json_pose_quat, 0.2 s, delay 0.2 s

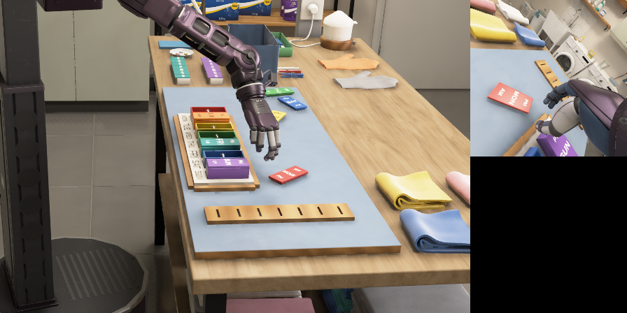R 314 -686 89, 0 1 -100, 9 -100 -1, 31, tips 13 17 104, 20 61 105, 6 61 105, -8 34 56, -18 33 50. Base. Camera -393 -2088 773, 38 83 -41, 92 -39 5
{"arm": {"position": [0.314, -0.686, 0.089], "rotation": [0.004, -0.999, -0.047, 0.002], "gripper": 0.031, "thumb": [0.013, 0.017, 0.104], "index": [0.020, 0.061, 0.105], "middle": [0.006, 0.061, 0.105], "ring": [-0.008, 0.034, 0.056], "little": [-0.018, 0.033, 0.050]}, "base": [0.000, 0.000, 0.000]}

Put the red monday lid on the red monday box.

{"arm": {"position": [0.374, -0.697, 0.063], "rotation": [0.001, -0.983, -0.183, -0.002], "gripper": 0.047, "thumb": [0.013, 0.009, 0.104], "index": [0.020, 0.070, 0.105], "middle": [0.006, 0.070, 0.105], "ring": [-0.009, 0.034, 0.055]}}
